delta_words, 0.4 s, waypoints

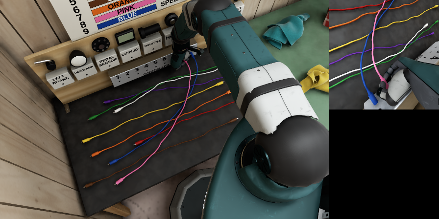R 57 931 706, 43 74 51, -65 65 -40, 1, tips 18 35 106, 19 57 108, 7 46 62. Base. Camera 990, -4 90 44, 100 4 0

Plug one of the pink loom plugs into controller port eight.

R left 3 away 4 tipaway 1 cw 1 tipleft 1 close 1t500512494i503487491m500500500 B500500500
